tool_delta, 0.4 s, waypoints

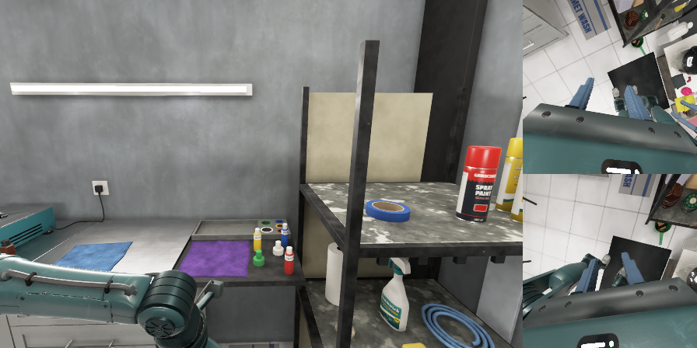R 92 560 110, -30 90 31, 87 13 48, 42. L -93 429 312, 13 97 22, 81 3 -58, 56. Base. Head 16 12. Camera 1479, 0 21 98, 100 0 0

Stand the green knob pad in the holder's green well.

R500500500 L489472499500499486500
